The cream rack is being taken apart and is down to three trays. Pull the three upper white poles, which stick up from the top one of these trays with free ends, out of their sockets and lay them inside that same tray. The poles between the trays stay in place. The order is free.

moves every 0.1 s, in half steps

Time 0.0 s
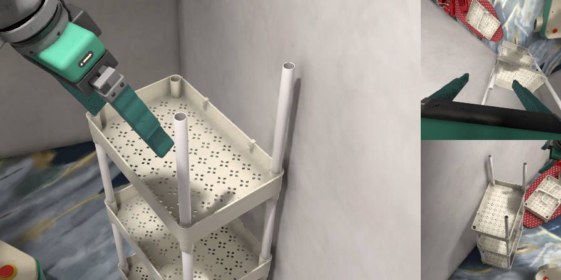C544 R476617375539590518431516570128e370609364

R500500500500500500460
R497506510492494501460
R494518526480486500460
R491530537470480502460
R491538539468478501460
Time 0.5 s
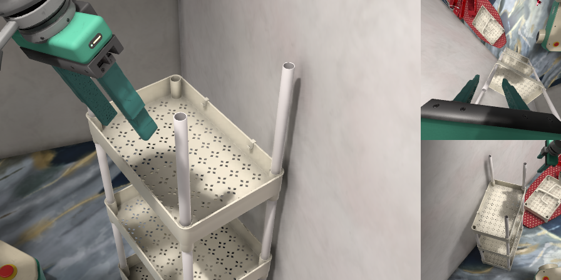C544 R475622381537593506423526558052e370610366

R493544538470478502476
R493550536470478502500e489510509
R495556536470478504500
R495558534470478504500
R497560532470478502500
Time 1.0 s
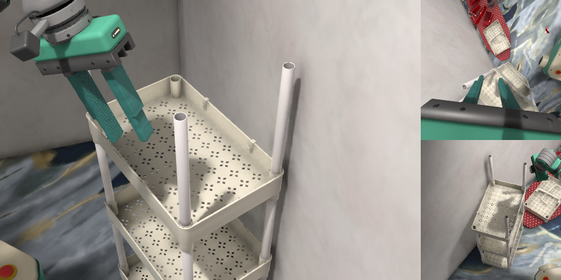C544 R474637390536592487413538531043e367614368

R500562528470478502500
R502562524470480502500
R504562520470480502500
R507560519470478502500
R509556515470478502500
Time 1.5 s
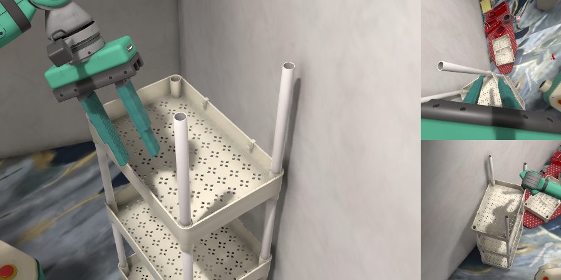C544 R474653396539587469409542504043e366614368

R511554511470478502500
R513552507470478502500
R518548503470478502500
R518542499470478502500
R518538495470478502500
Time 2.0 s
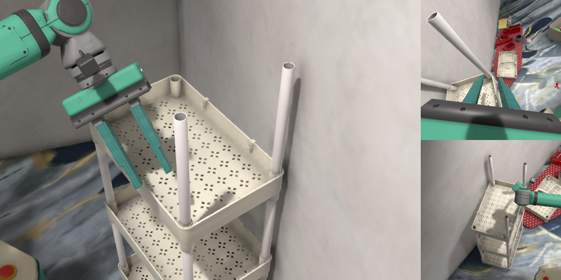C544 R479667397546576454411537473043e374610366

R521534492470480502500
R523530490470478502500
R523526488470478502500
R525520484470478502500e530488498
R525518486470478502500
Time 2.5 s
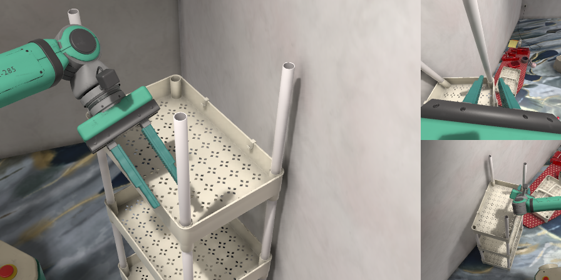C544 R486675394557559443421522443043e383606365

R523514484470478502500
R524510482470478502500
R521508484472480502500
R517506487476484502500
R511504491482488501500
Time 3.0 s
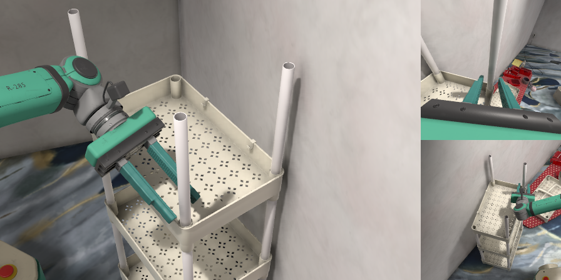C544 R491678389567545441432503426043e391601364

R507502493488492501500
R504502498494496502500
R502500500498498500500
hold
hold
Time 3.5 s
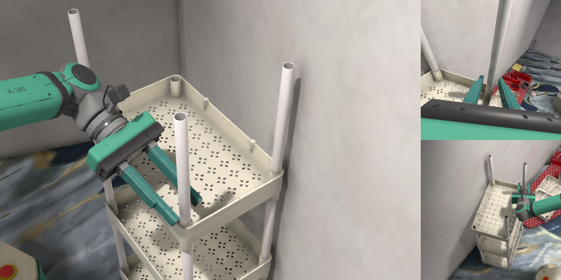C544 R492678389569542441435500424043e393600363

R500502500500500500478
R500508500
R500516502
R500520502
R500520500
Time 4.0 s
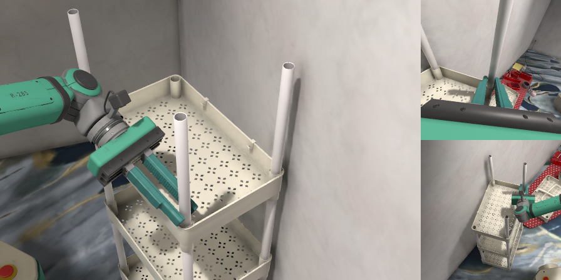C544 R492682389569542441435500424021e393601365

R498518500
R498518502
hold
hold
R498514502
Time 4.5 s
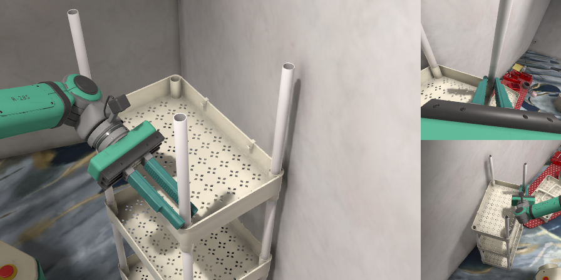C544 R492683389569540440435500424021e394602366

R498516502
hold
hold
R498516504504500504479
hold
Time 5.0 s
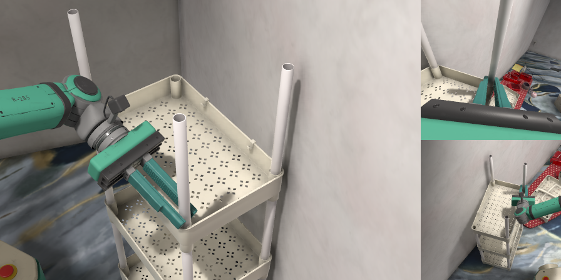C544 R492683389570540440435500424017e394603366

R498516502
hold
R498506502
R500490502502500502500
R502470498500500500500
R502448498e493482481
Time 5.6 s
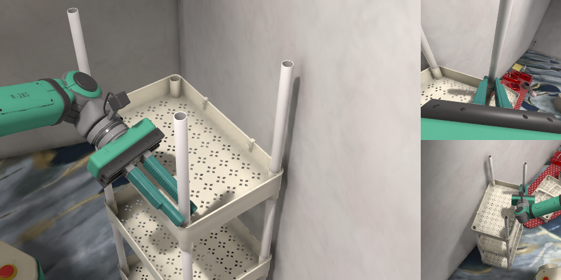C544 R492680389569540440435500424019e394601365

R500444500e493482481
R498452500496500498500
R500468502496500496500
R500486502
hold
